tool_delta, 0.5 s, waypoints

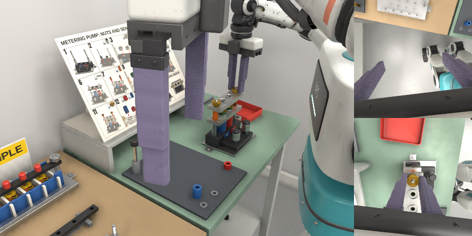R 196 384 941, 0 100 0, 71 0 -71, 26. L 2 184 303, 0 100 0, 31 0 95, 128. Base. Camera 549, 0 47 88, 100 0 0

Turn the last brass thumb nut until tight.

R500500500500500497511 L500500500 B500500500
